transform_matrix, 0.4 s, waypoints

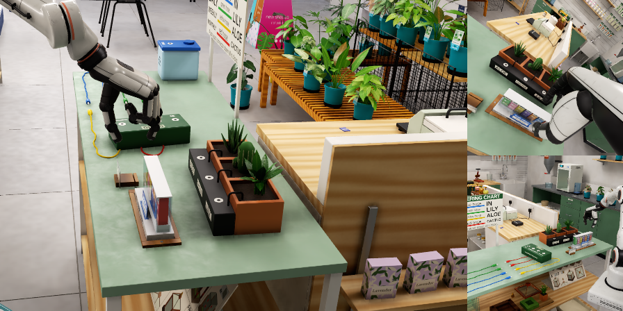R 475 -484 222, 5 -2 -100, 94 -33 5, 33, tips 21 29 176, 22 105 178, 9 62 105, -14 57 93, -30 55 85. Base. Camera -108 -1657 773, 54 73 -41, 82 -56 7
matrix: 0.335 0.941 0.046 0.475 0.942 -0.335 -0.020 -0.484 -0.004 0.050 -0.999 0.222; gripper: 0.033; thumb: 0.021 0.029 0.176; index: 0.022 0.105 0.178; middle: 0.009 0.062 0.105; ring: -0.014 0.057 0.093; little: -0.030 0.055 0.085
base: 0.000 0.000 0.000

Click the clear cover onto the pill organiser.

matrix: 0.333 0.942 0.036 0.441 0.943 -0.333 -0.010 -0.472 0.003 0.037 -0.999 0.249; index: 0.022 0.104 0.178; ring: -0.014 0.057 0.094
